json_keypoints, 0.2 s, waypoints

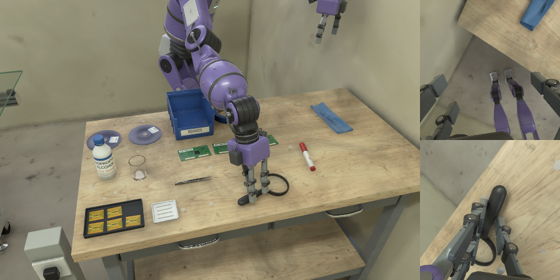R 617 -696 36, 25 -9 -96, -92 28 -27, 22. L 561 59 238, 0 0 -100, 0 -100 0, 128. Camera 855 -1323 724, -42 67 -61, 85 52 -1
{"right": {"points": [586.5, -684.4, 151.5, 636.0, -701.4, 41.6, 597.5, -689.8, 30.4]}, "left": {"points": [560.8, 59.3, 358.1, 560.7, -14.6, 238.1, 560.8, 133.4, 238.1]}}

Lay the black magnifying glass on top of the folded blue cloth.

{"right": {"points": [581.1, -676.9, 174.4, 628.5, -692.6, 63.7, 594.6, -682.3, 53.9]}, "left": {"points": [560.2, 59.9, 358.3, 560.1, -14.1, 238.3, 560.2, 133.9, 238.3]}}
